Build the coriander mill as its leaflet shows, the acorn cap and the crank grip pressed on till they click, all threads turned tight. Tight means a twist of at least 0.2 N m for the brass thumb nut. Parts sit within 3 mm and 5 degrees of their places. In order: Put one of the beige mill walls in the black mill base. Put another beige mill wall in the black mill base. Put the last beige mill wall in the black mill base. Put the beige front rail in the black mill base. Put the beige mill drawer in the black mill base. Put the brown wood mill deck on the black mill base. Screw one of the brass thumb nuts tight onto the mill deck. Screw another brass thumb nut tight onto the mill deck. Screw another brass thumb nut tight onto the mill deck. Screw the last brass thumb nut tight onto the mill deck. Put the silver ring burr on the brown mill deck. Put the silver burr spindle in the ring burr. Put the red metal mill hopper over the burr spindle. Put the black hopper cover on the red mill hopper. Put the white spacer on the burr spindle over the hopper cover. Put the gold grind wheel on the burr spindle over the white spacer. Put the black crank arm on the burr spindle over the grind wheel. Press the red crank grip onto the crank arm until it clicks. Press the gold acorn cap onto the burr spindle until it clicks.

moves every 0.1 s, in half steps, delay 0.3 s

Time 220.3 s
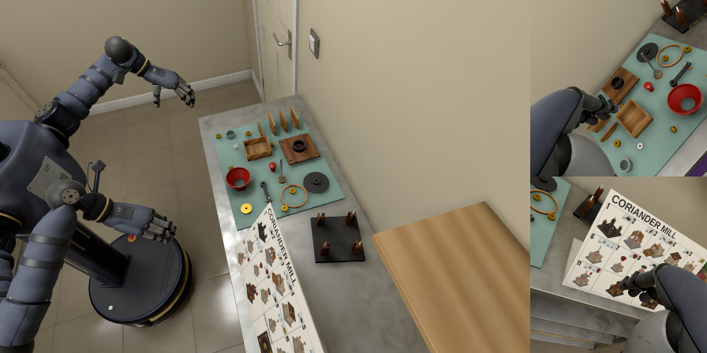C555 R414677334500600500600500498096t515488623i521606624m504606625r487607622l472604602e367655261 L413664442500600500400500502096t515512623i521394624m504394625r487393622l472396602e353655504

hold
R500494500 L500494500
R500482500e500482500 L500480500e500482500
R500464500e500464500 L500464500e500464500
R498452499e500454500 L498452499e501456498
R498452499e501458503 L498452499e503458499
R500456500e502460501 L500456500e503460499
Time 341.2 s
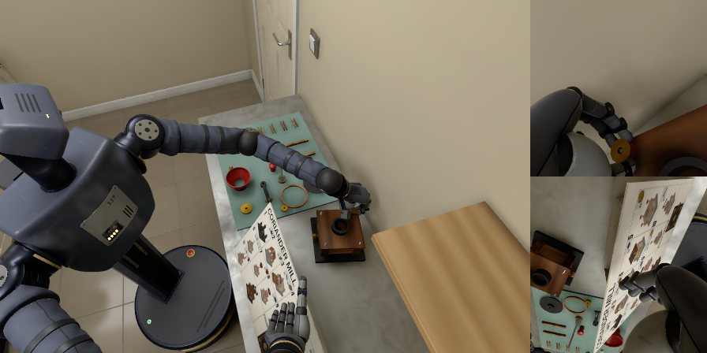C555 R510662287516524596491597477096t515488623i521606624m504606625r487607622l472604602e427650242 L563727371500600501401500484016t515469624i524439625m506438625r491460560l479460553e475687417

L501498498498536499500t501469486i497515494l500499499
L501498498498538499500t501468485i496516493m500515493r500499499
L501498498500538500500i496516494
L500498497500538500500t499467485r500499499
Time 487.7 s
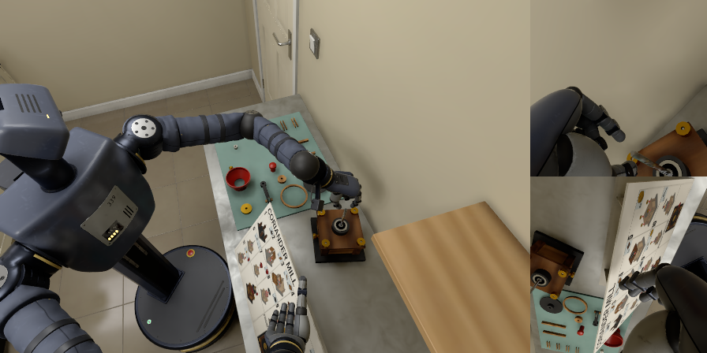C555 R510662287516524596491597477096t515488623i521606624m504606625r487607622l472604602e427650242 L548693357511599499401511497016t515474625i515429628m506457580r490460566l479461560e479673423

Lm503474502
Lm502489499
hold
hold
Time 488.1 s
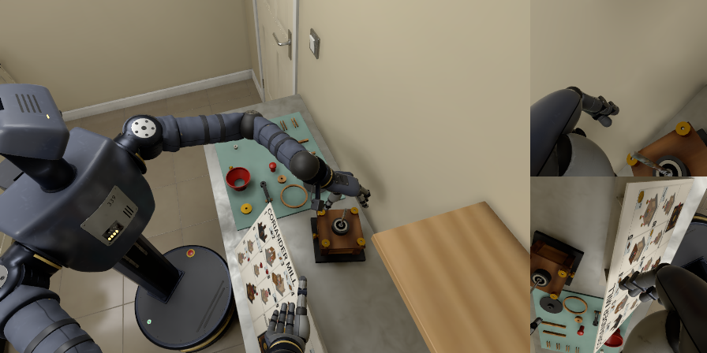C555 R510662287516524596491597477096t515488623i521606624m504606625r487607622l472604602e427650242 L548693357511599499401511497096t515510624i522397625m505402626r490460566l479461560e479673423

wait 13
L497496500
L492480504502502501500
L483468512502508501500
L453480532499520502500e475484562
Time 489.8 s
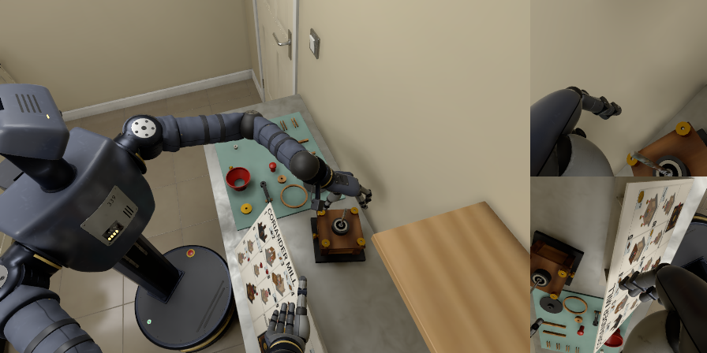C555 R510662287516524596491597477096t515488623i521606624m504606625r487607622l472604602e427650242 L548693357511599499401511497096t515512623i524399626m506394625r490460566l479461560e479673423

L423500554500532503500
L406518566500538503500
L401528570501540506500
L400534567501542506500
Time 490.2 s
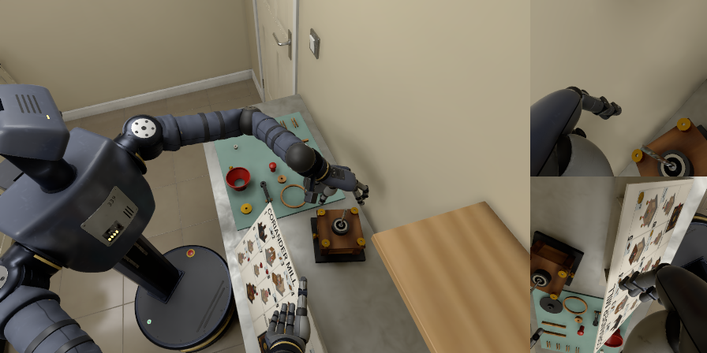C555 R510662286516524596491597477096t515488623i521606624m504606625r487607622l472604602e427650242 L543689360510599499401511505096t515512623i524399626m506394625r490460566l479461560e476671429

L401538563502542504500
L401540563502540504500
L401540565501540506500
L401542565501540506500e394378539
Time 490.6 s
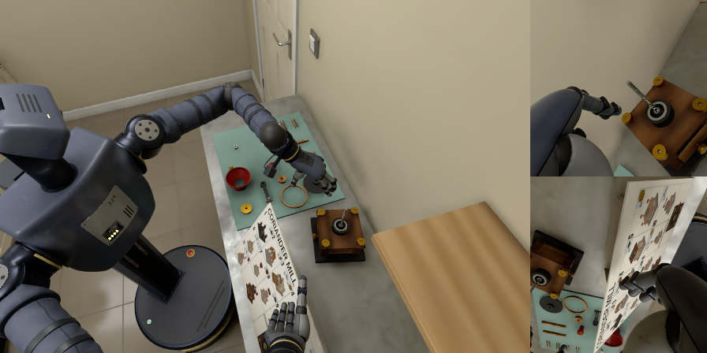C555 R510662287516524596491597477096t515488623i521606624m504606625r487607622l472604602e428650242 L522694375508600497406508534096t515512623i524399626m506394625r490460566l479461560e458664455

L404544565502540504500
L410544562502538504500
L414546560502536504500e429436501
L416546559502536501500e427482507
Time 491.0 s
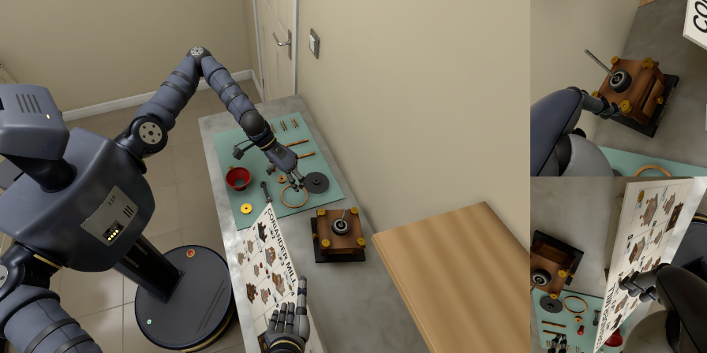C555 R510662287516524596491597477096t515488623i521606624m504606625r487607622l472604602e428650242 L501703389504600498421505560096t515512623i524399626m506394625r490460566l479461560e434640469

L418548558502536501500e426510514
L415552558502536504500e433520512
L412558558503536502500e433524509
L424556550503532502500
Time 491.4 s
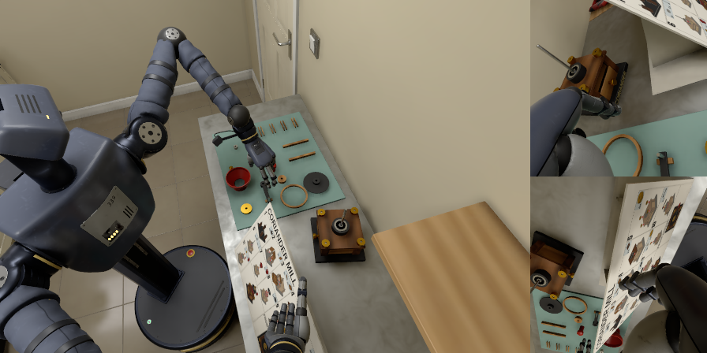C555 R510662286516524596491597477096t515488623i521606624m504606625r487607622l472604602e427650242 L482713402503600499440503580096t515512623i524399626m506394625r490460566l479461560e417626471

L441550538503526502500
L462542526502516501500
L482536514502508501500
L494524505
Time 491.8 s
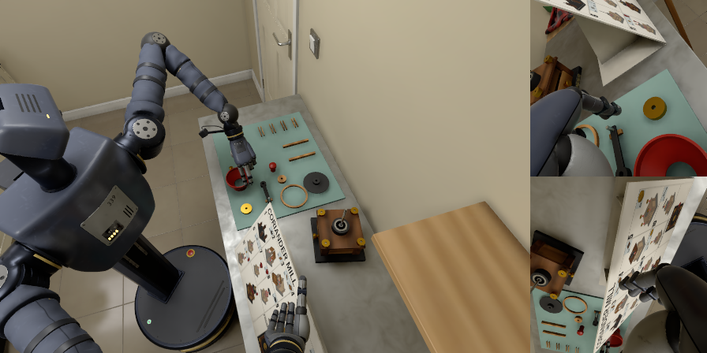C555 R510662287516524596491597477096t515488623i521606624m504606625r487607622l472604602e428650242 L464725414501600500462501593096t515512623i524399626m506394625r490460566l479461560e403631473

hold
hold
hold
hold
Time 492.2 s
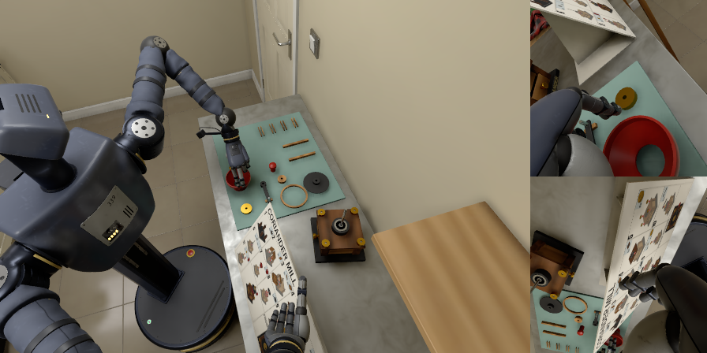C555 R510662287516524596491597477096t515488623i521606624m504606625r487607622l472604602e427650242 L458732418501600500470500595096t515512623i524399626m506394625r490460566l479461560e402634473

hold
hold
hold
hold
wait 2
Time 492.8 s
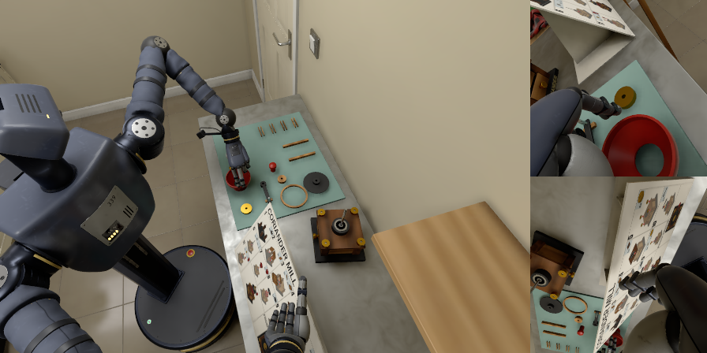C555 R510662287516524596491597477096t515488623i521606624m504606625r487607622l472604602e427650242 L458732418501600501470500595096t515512623i524399626m506394625r490460566l479461560e402634473

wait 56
L500510500
L498520499
L500524500498502499500
L500524500
L501520498500500500500
L500514500i500495498
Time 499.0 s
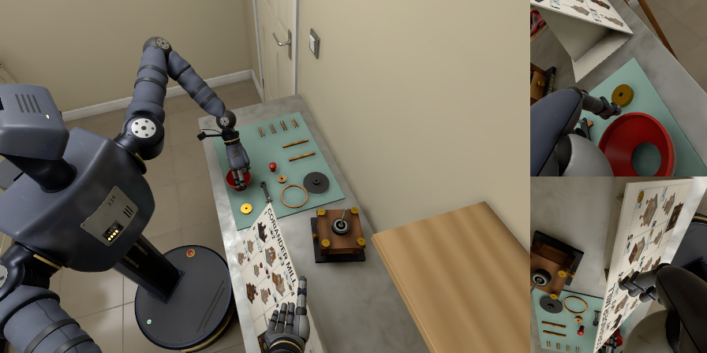C555 R510662287516524596491597477096t515488623i521606624m504606625r487607622l472604602e427650242 L458735418501600500470500595096t515512623i524399626m506394625r490460566l479461560e403635474

L499508502
Li500496498
Li500496499
hold
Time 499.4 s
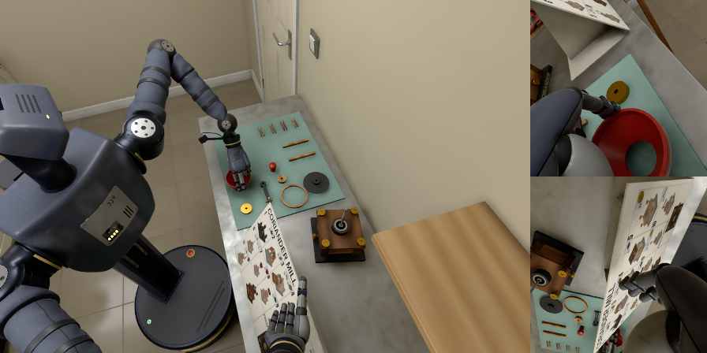C555 R510662287516524596491597477096t515488623i521606624m504606625r487607622l472604602e427650242 L458739418501600500470500596096t515512623i524396625m506394625r490460566l479461560e406637474

hold
Lt500490502i500504501m500504500
Li500510502m500505500
Lt500493502m500505500
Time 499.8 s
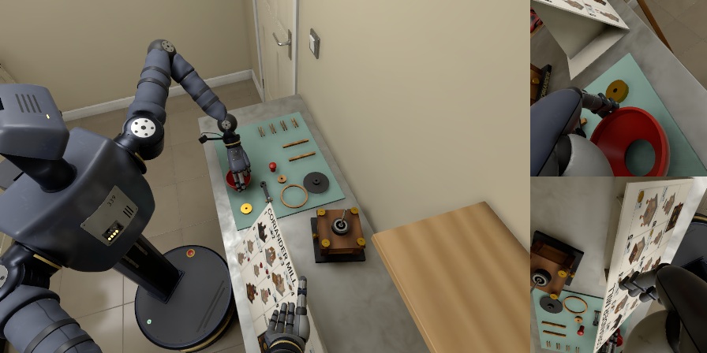C555 R510662287516524596491597477096t515488623i521606624m504606625r487607622l472604602e427650242 L458739418501600500470500596096t515512623i524393624m506394625r490460566l479461560e406638474

Li500504501m500501500
Lt501481503i499508503m500507501r500500499l500500499
Lt502465502i499515503m500514501r500500497l500500497
Lt502454500i499522504m500520501l501500497
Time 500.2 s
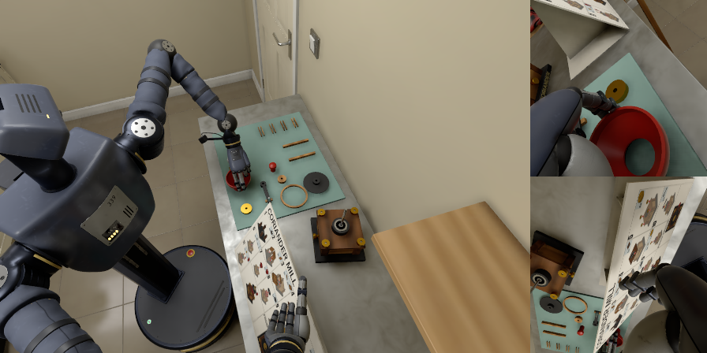C555 R510662287516524596491597477096t515488623i521606624m504606625r487607622l472604602e427650242 L458739418501600500470500596096t515509624i524397624m506397625r490460566l479461560e406637474

Lt502457499i499524503m500520500r500500497
Lr500500497l501499498
Ll501499498
Lr500500497l500500498
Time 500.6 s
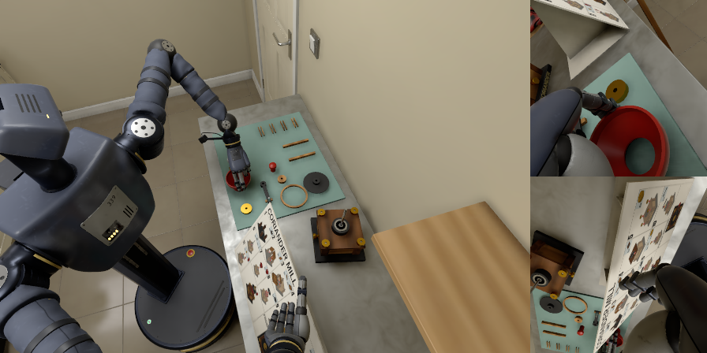C555 R510662287516524596491597477096t515488623i521606624m504606625r487607622l472604602e427650242 L458739418501600500470500596094t515506624i524397625m506397626r490460563l479461557e406637474

Lr500500497l500500498
hold
Li498522504r500499497l500499498
L500490497
L500476497
L506460495500498500500r499499499l500499499
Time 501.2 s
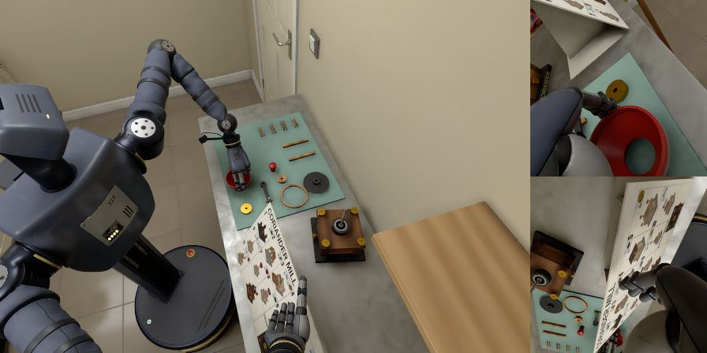C555 R510662287516524596491597477096t515488623i521606624m504606625r487607622l472604602e427650242 L458739418501600500470500596094t515506624i524397625m506398626r490460559l479460554e406637474

L517444488
L539430472498494499500
L563422458500490497500r500498499l500500499
L577422446502488497500
